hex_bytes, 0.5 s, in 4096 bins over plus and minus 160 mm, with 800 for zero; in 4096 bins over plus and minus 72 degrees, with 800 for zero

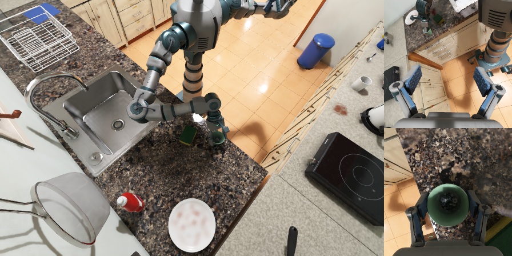R 161 803 322, 23 85 -46, -88 -1 -47, 70. L 396 476 839, -53 63 -57, -41 41 82, 96. Base. Camera 845, 3 90 43, 100 -4 0

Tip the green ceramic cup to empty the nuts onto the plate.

81B8057D38008008005FA800800800800800800000800800800
